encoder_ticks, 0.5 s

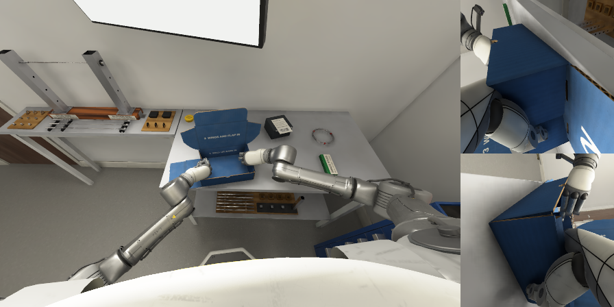R joints 24 48 -59 107 33 -26 -41, 594 -152 810, 67 4 -74, -6 100 0, 9, tips 17 40 133, 26 66 135, 7 65 134, -11 63 131. L joints 5 25 -46 101 -18 -19 -36, 583 79 828, 92 6 -39, -6 100 1, 0, tips 17 -43 133, 18 -55 135, 7 -48 68, -11 -47 60. Torso joints 799. Base. Head -6 53. Camera 124 -9 1490, 60 -6 -80, -11 -99 0
2324,2595,1374,3270,2418,1757,1586,9,17,40,133,26,66,135,7,65,134,-11,63,131,2103,2330,1525,3198,1845,1834,1643,0,17,-43,133,18,-55,135,7,-48,68,-11,-47,60,799,0,0,2048,1977,2650

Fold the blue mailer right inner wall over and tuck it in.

2260,2554,1411,3232,2322,1814,1558,1,14,54,128,23,55,131,6,61,133,-11,61,130,2072,2287,1570,3149,1791,1923,1612,0,22,-80,113,26,-17,112,7,-47,68,-11,-46,60,798,0,0,2048,1977,2650
